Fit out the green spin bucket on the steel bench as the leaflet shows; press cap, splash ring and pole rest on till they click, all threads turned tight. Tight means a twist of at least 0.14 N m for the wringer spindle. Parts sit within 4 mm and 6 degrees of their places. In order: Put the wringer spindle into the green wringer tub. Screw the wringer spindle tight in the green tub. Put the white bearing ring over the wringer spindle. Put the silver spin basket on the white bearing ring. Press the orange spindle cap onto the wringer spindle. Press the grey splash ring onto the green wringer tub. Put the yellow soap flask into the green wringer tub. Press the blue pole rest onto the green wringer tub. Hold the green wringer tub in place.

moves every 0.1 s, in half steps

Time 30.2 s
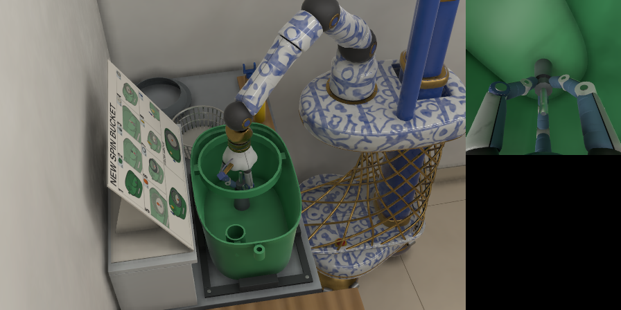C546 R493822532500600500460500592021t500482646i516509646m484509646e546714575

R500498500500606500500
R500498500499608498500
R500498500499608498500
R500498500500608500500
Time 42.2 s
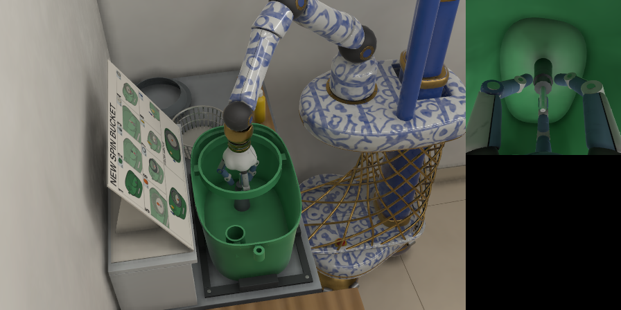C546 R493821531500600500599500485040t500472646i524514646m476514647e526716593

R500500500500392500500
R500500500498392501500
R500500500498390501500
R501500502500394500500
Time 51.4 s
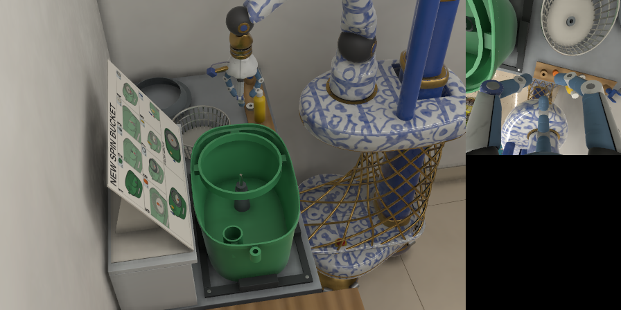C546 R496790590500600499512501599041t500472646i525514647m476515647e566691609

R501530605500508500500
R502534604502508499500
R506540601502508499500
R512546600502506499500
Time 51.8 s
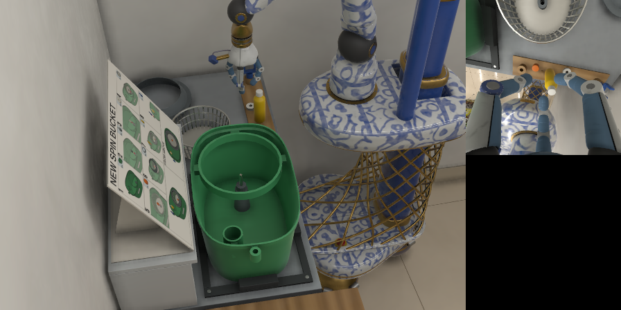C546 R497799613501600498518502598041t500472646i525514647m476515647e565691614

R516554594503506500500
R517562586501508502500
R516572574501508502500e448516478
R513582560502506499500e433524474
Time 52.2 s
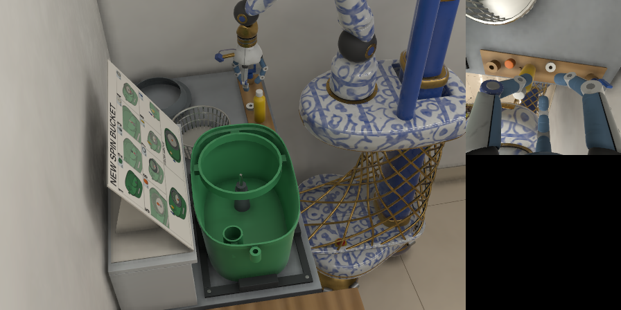C546 R501813630501600498523502597041t500472646i525514647m476515647e557693612

R509576540502506499500e432528484
R508560521
R503538508501502502500
R500516500
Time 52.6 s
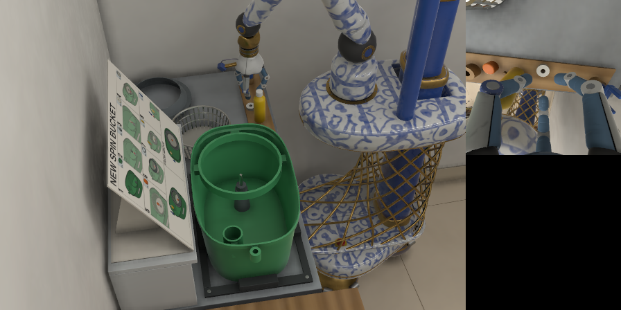C546 R502825634501600498526501597041t500472646i525514647m476515647e545698610

hold
hold
R500500500
R502510499
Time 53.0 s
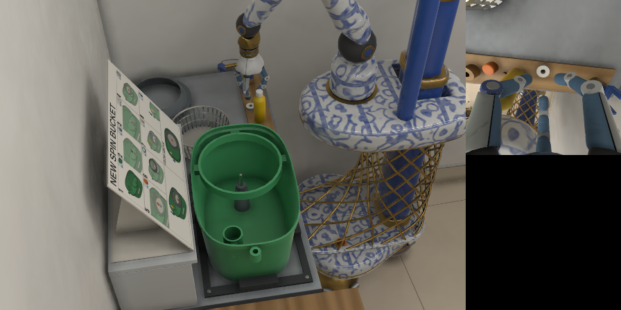C546 R502825634501600499526501597041t500472646i525514647m476515647e545698610

R502526499
R500542497
R500554497
R500552497
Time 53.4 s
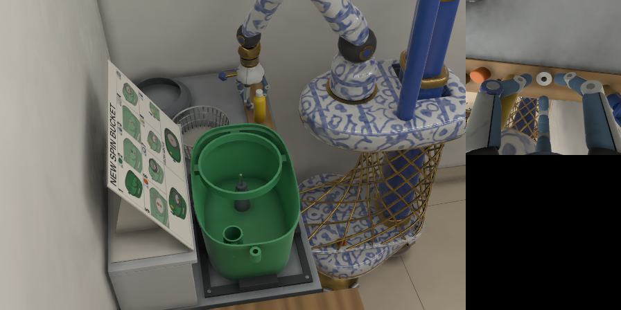C546 R502835634501600499526501597041t500472646i525514647m476515647e537702610

R502540499
R500526500t500505500i495497500m505497500
R500514500t500510500m509494500
R500506500t500507500i495497500m504497500
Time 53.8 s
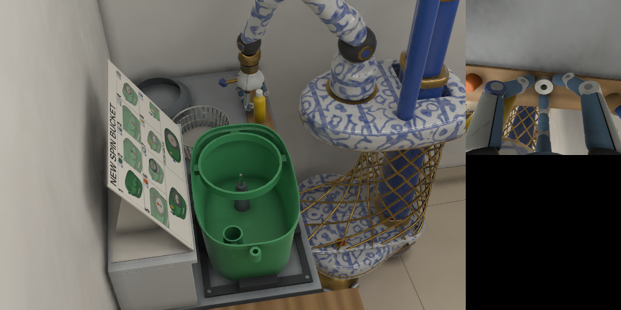C546 R502840634501600499526501597030t500478646i522512647m481512647e532705611

Rt500505500i495497500m504497500
Rt500502500i495498500m503498500
Ri498499499m502499499
Rt500505498i494497497m507496497
R500496500t500508496i489494494m511493494
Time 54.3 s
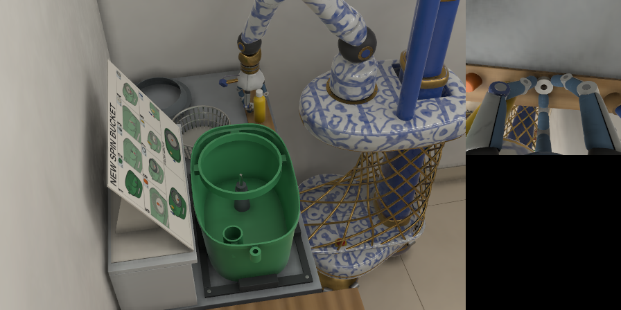C546 R502840634501600499526501597026t500480647i520511646m482511646e532706611

R500482500t500509495i488493494m512493494
R499464498t500509496
R495450496
R486436490t500508497
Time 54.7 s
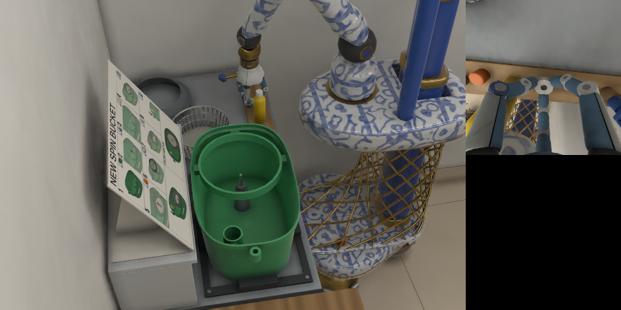C546 R502833633501600498526501597024t500481646i519510646m483510646e538702609

R477420482
R472410471
R471410459
R473416445
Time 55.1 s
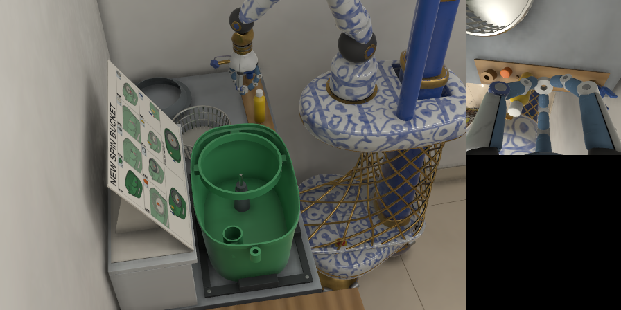C546 R496815627500600499526501597024t500481646i519510646m483510646e551696608

R477424433
R482432422
R487442413
R494450409497500500500
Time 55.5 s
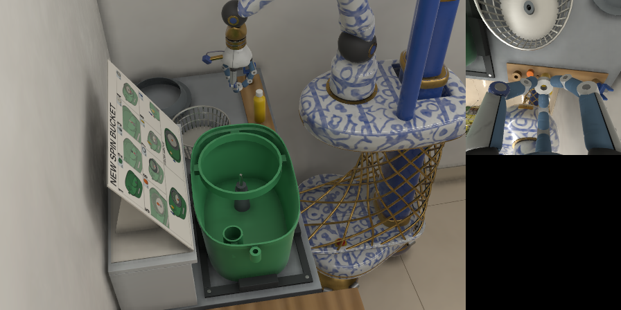C546 R492800611501600499526501597024t500481646i519510646m483510646e560693608

R496456405
R499462402
R501466401
R503470400i490494496m510492495
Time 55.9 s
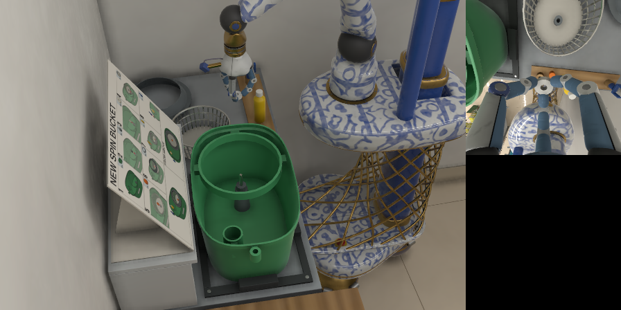C546 R492791590500600499526501597024t500481646i519510646m483510646e564693605

R503474400
R504480399
R503484397e499516450
R503488397
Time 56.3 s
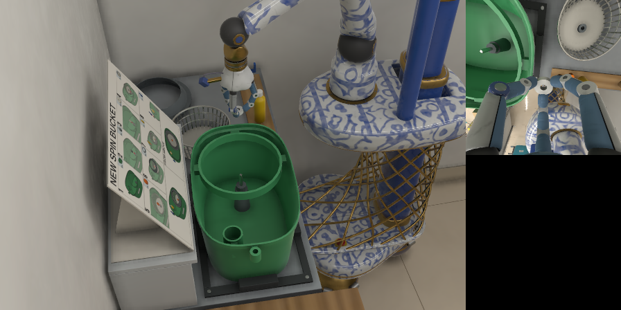C546 R493786568501600499526501597024t500481646i518510646m483509646e563695596

R503496397
R501510398
R500526400
R501540408
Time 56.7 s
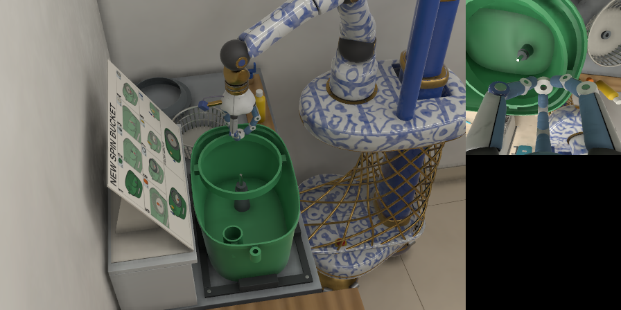C546 R493788545501600499526501597024t500481646i518510646m483509646e561702583

R500552421
R498556442
R500550468
R499532488
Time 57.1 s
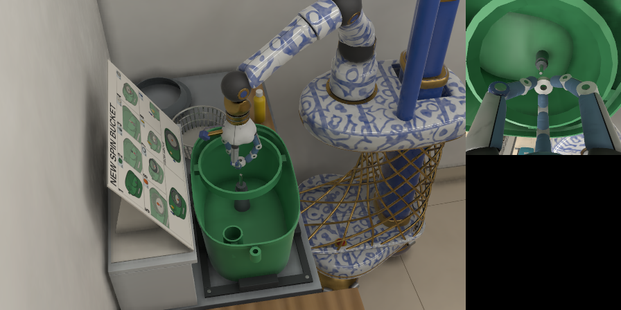C546 R493800532501600499526501597024t500481646i518510646m483509646e558709573

R500514497
hold
Rt500509496i491493496m511494495
R500498503
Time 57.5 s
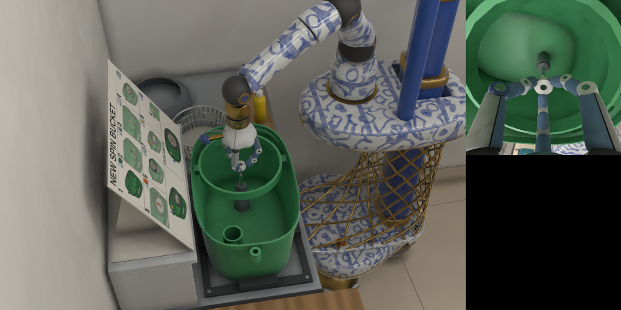C546 R493801531500600498526501597024t500481646i518510646m483509646e558710573

hold
hold
R500498503
hold
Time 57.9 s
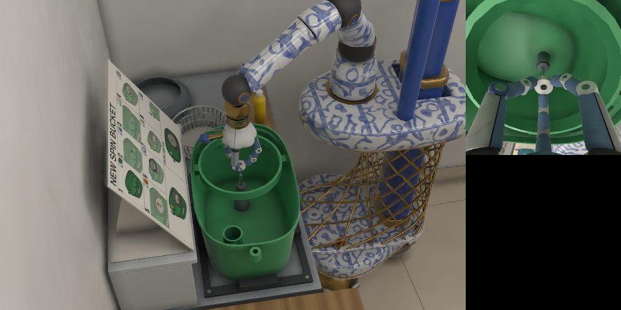C546 R493801532500600498526502597024t500481646i519510646m483510646e558709573

hold
hold
R500516497
R501532492
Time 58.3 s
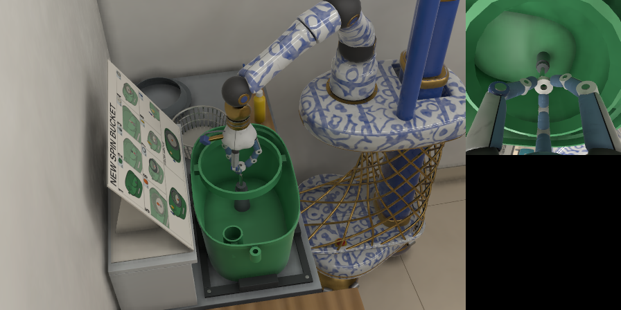C546 R493804532501600498526501597024t500481646i519510646m483510646e557710573

R501534494
R502528499i489494495m509493495
R500524500
R499524498
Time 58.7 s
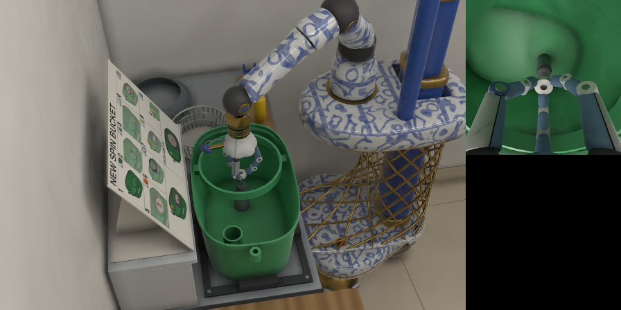C546 R493810531501600498526501597024t500481646i519510646m483510646e556712570

R500532500
R500538503t500507497i492495497m507495497
R501536502t500502499i497498499m502498499
R500528500t500499500i501500500m499500500
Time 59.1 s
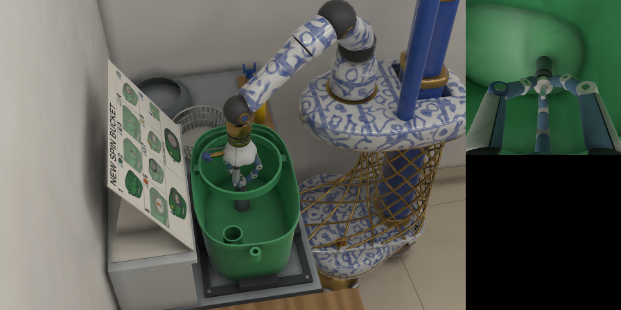C546 R494818531501600498526501597025t500480646i519510646m482510646e555715568

R500514500t500499500i501501500m499501500
R500504500t500498500i502501500m499501500
Rt500498500i502501500m498501500
Rt500494500i504503500m496503500
Rm496503500
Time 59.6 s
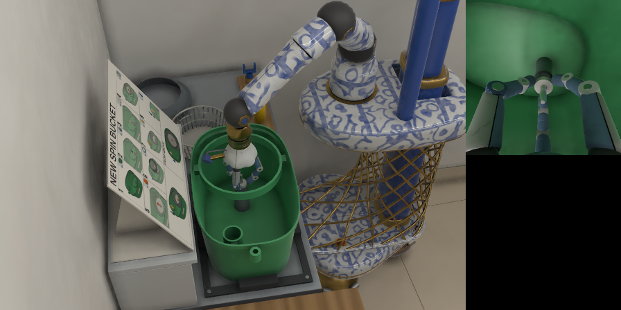C546 R493819531500600498526501597032t500477646i522512646m480511646e554716568

Rm496502500
Rt500498500
R502498499
hold
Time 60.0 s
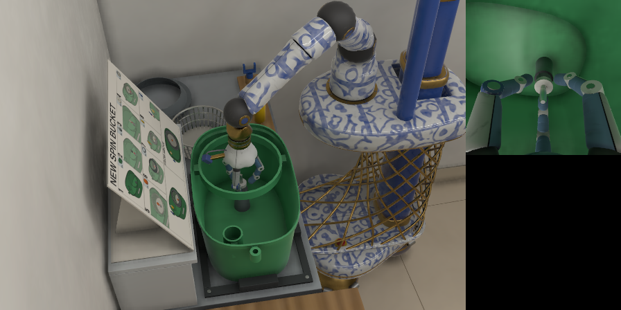C546 R494819531500600498526501597039t500472646i524514646m476513646e554715568

R500500500
hold
hold
R500480500
R500458500
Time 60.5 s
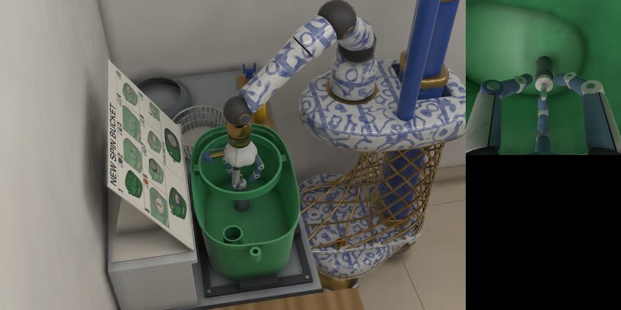C546 R493816531500600498526502597040t500472646i524514646m476514646e555715568

R497434507
R493418515
R483414534502500499500
R475420552
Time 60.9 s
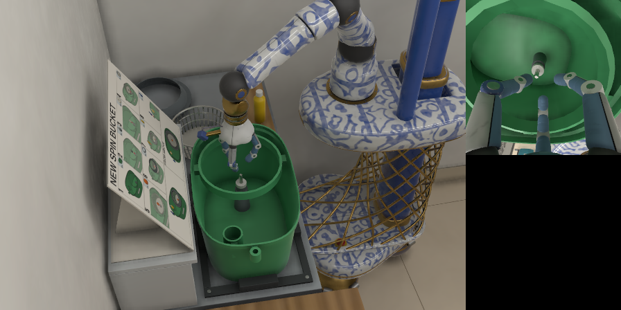C546 R491799536500600498526501597040t500472646i524514646m476514646e557709574

R469432566
R466444576
R462458581
R458470586
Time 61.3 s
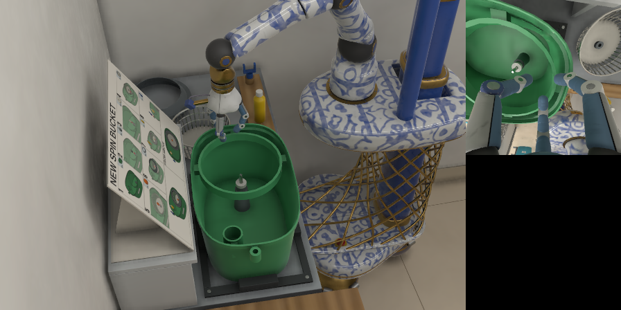C546 R483787553501600498526501597040t500472646i524514646m476513646e555703583

R456486590503500500500e483494522
R457500592e480498517
R458518589
R460534585
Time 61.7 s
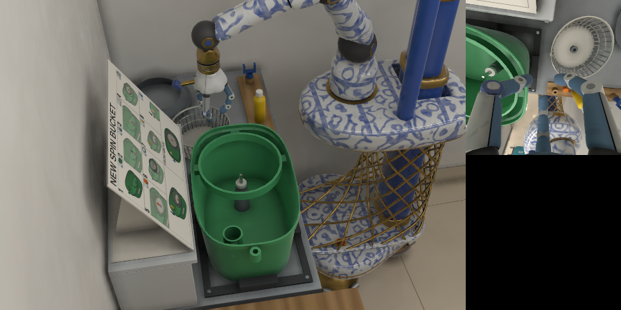C546 R474789572501600499526501597040t500472646i524514646m476513646e551703588

R461552577
R464564570
R469572564501500502500
R473576559
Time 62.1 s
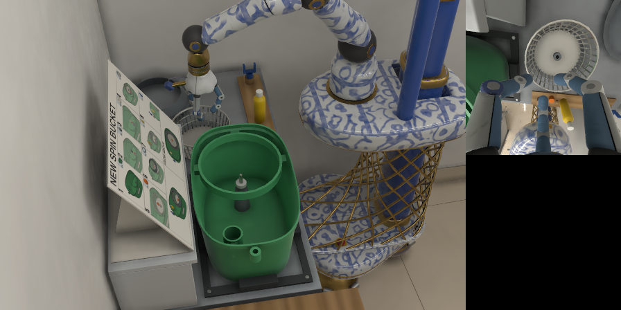C546 R466803587501600499526501597040t500472646i524514646m476513646e541707590

R477578551
R480576541501500502500
R487560526
R493542515
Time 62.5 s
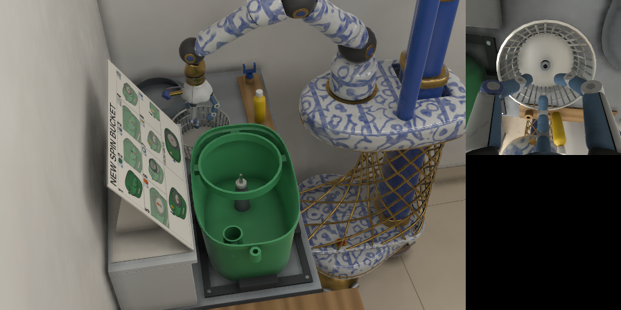C546 R463818595501600500526500597040t500472646i524514646m476513646e532713590

R497522507
R498506501
hold
hold
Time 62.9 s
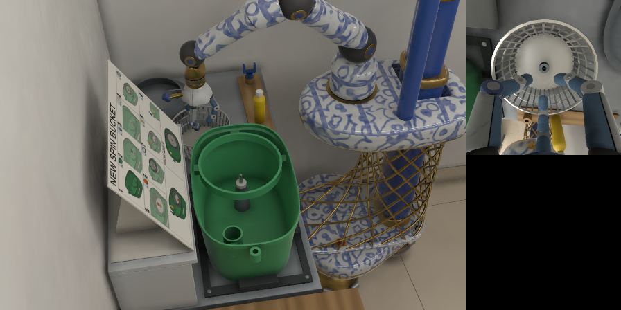C546 R462820595500600500526500597040t500472646i524514646m476513646e531714590

R500516500
R500536500
R500550500
R502556499
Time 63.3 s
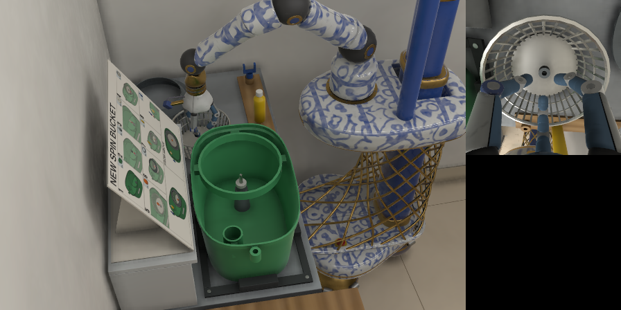C546 R462829595500600500526500597040t500472646i524514646m476513646e528717589

R501560502
R501558502
R500546500
R500534500t500502500i498499500m502499500
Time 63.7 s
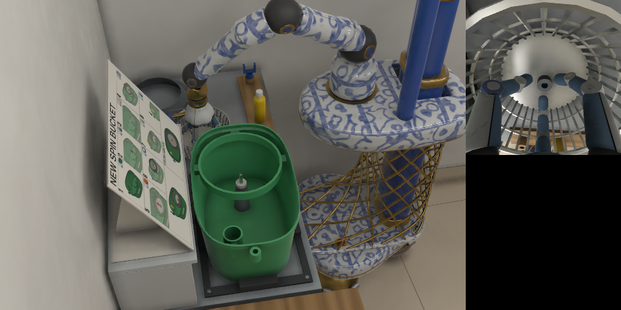C546 R463840595501600500526500597040t500472646i524514646m476513646e523723587

R500520500t500508500i493496500m507496500
R500508500t500504500i497499500m502499500
R502504499t500506498i491495497m508496497
Rt500514494i481489491m518490491
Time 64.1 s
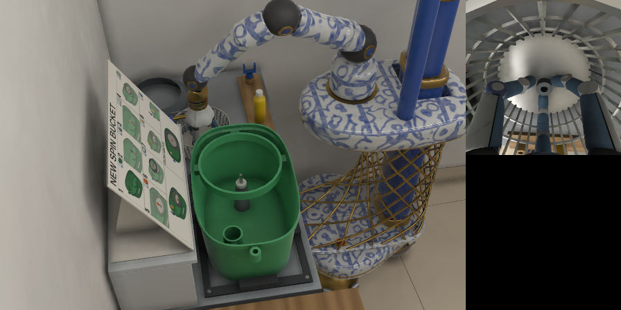C546 R462842595500600500526500597026t500479645i518510645m482510645e522724587

Rt500521490i473484484m527485484
Rt500519491i475486484m524486485
R500498500
R500482500i477487485
R500464500
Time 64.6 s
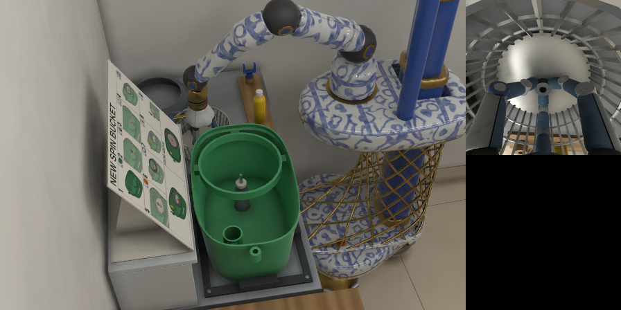C546 R462841595500600500526500597019t500482645i515509644m485508644e523724588

R504444499t500518490
R507430500
R512414496
R515402494
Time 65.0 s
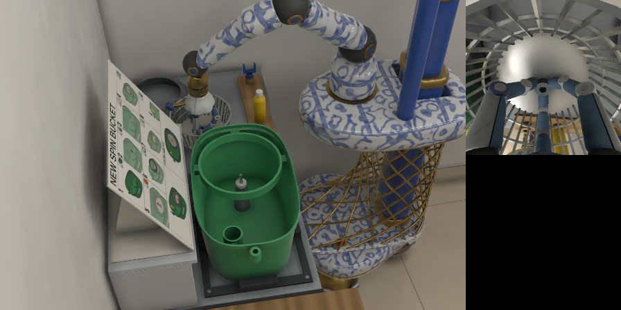C546 R464826595500600500526500597019t500483645i515509644m485509644e530715589

R519398492
R519398489
R522400482
R524402475
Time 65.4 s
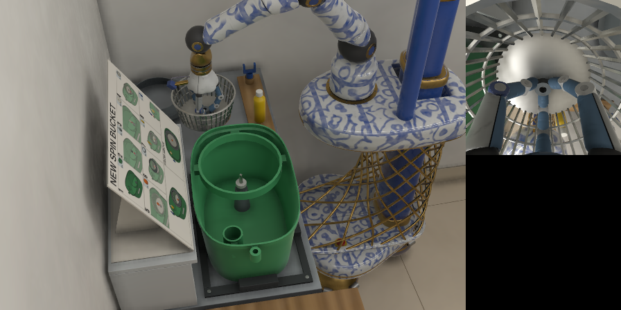C546 R468804592500600500526500597019t500483644i515509644m485509644e542705592

R528408463e550472504
R530416449
R533432432
R534448420
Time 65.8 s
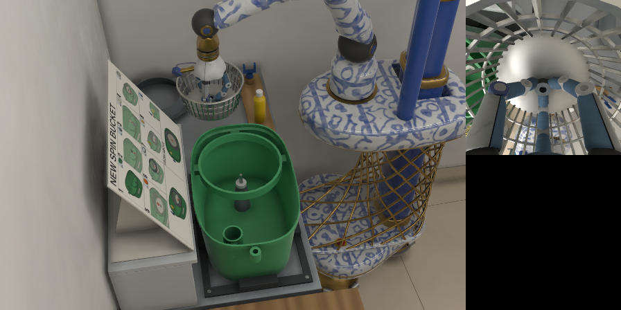C546 R475786582500600500526500597019t500483644i515509644m485509644e552700593

R537466410
R538482405
R537492403
R537500403i478486485
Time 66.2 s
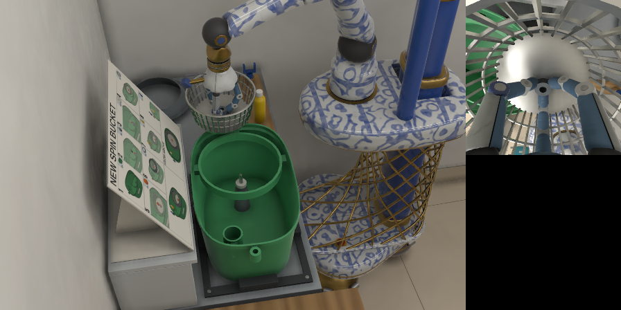C546 R483781561500600500526500597019t500483644i515509644m485509644e557700589

R537510403
R536518406
R532532411
R528546419
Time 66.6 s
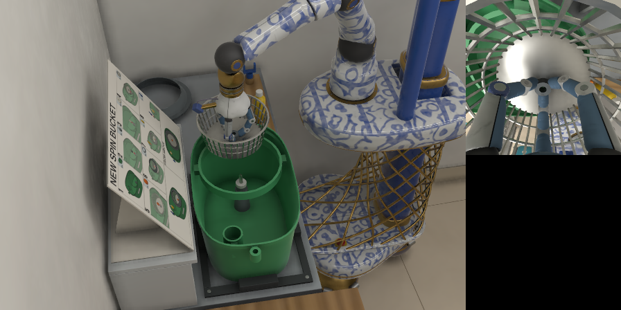C546 R490786541500600501526499597019t500482645i515508644m485509644e559704580

R522564438
R513574459
R506564481
R503546493
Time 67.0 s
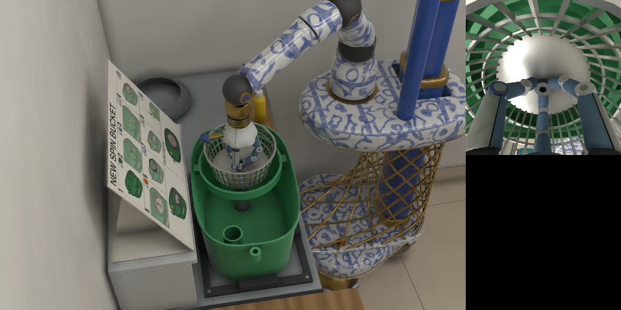C546 R494800531500600501526499597019t500482645i515508644m485509644e558710572

R501522502
R500506503
hold
R500498500
R500500500
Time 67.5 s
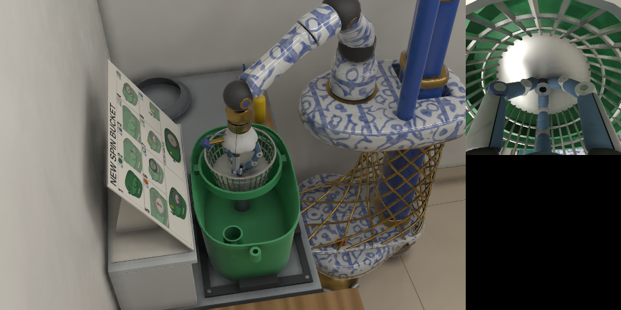C546 R494804531500600500526500597019t500482645i515508644m485509644e557711572

R500510503
R499518506
R500520503m522486485
R501520502
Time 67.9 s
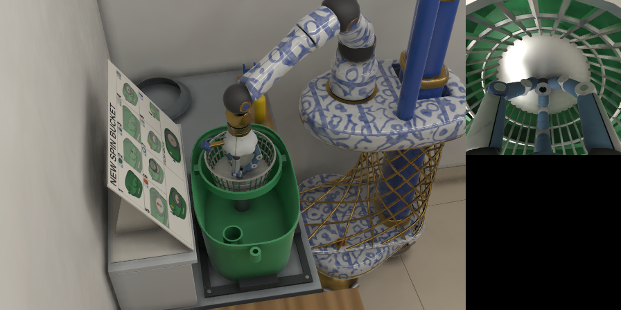C546 R494807531500600500526500597019t500482645i515508644m485509644e557712571

R500524500e499510488
R500530500t500514493i483490490m517489490e498514487
R501530502t500505498i494496497m506496497e496512491
R501524502t500499500i500501500m499500500e495508493
